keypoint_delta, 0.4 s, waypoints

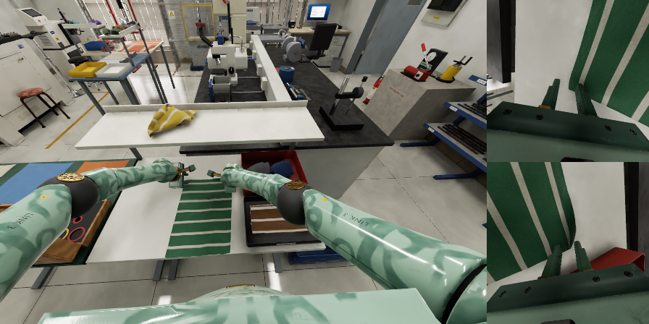R -70 656 459, -14 87 47, -1 -47 88, 25. L -290 661 484, 6 88 47, 6 46 -88, 31. Base. Head -3 48. Camera 687, 0 74 67, 100 0 0

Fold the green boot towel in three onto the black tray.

R499499501501502496501498504 L500500500 B500500500 E499500
